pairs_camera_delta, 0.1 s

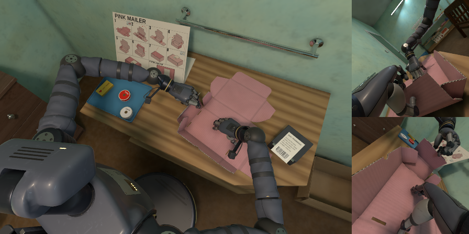R 227 84 965, 13 34 93, -72 -62 33, 96, tips 15 -16 120, 21 106 124, 4 107 125, -13 107 122, -28 104 102. L 78 -46 927, 57 46 69, -67 -23 71, 31, tips 16 -15 107, 16 -78 107, 6 -44 75, -10 -40 66, -21 -39 60. Base. Camera 945, -12 -42 -90

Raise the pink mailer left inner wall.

R: position x=+2 y=+8 z=+13 rotation rx=-2.6 ry=+1.0 rz=-0.3 thumb thumb_x=+0 thumb_y=+0 thumb_z=+0 index index_x=+0 index_y=+0 index_z=+0 middle middle_x=+1 middle_y=+2 middle_z=+1 ring ring_x=+0 ring_y=+0 ring_z=+0 | L: position x=+15 y=+13 z=+3 rotation rx=+2.5 ry=-0.2 rz=+1.4 grip=-1 thumb thumb_x=+0 thumb_y=-1 thumb_z=+0 index index_x=+0 index_y=+0 index_z=+0 middle middle_x=+0 middle_y=+1 middle_z=-1 ring ring_x=+0 ring_y=+0 ring_z=+0 little little_x=+0 little_y=+0 little_z=+0 | base forward=+0 left=+0 turn_left=+0.0
